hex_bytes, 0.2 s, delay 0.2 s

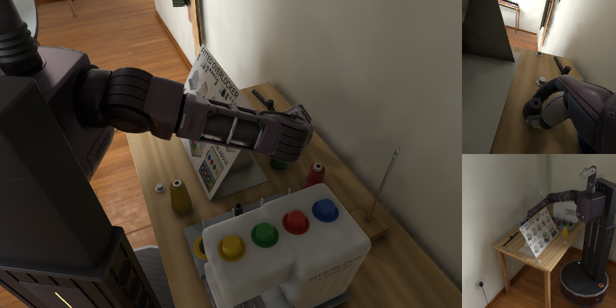R 87 746 807, -42 91 -1, -2 1 100, 31, tips 13 16 105, 20 59 106, 6 60 106, -8 34 55, -18 33 50. Base. Camera 769, -2 72 70, 100 2 0

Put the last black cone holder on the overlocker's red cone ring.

803805807800800800D1E8048657F27F88047F98027CD7EE8017F87ED8038007EB800800800
